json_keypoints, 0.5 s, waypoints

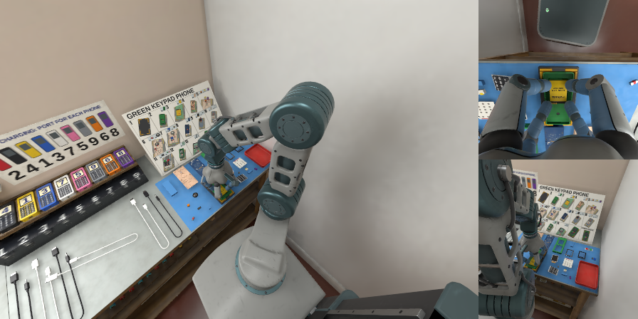R 372 -38 35, 0 0 -100, 58 82 0, 41, tips 0 -30 157, 30 0 157, 0 30 157, -30 0 157. Base. Camera 4 119 666, 54 -37 -76, -57 -82 0
{"arm": {"points": [372.1, -37.8, 154.9, 354.3, -63.0, 35.0, 389.5, -13.0, 34.9], "thumb": [0.0, -30.1, 156.9], "index": [30.3, 0.0, 157.3], "middle": [0.0, 30.1, 157.1], "ring": [-30.2, 0.0, 157.0]}, "base": [0.0, 0.0, 0.000]}

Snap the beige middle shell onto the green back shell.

{"arm": {"points": [372.0, -37.8, 173.0, 353.7, -63.8, 53.1, 389.9, -12.4, 53.0], "thumb": [0.0, -31.2, 157.7], "index": [31.3, 0.0, 157.5], "middle": [0.0, 31.2, 157.4], "ring": [-31.3, 0.0, 157.3]}, "base": [0.1, 0.0, 0.000]}
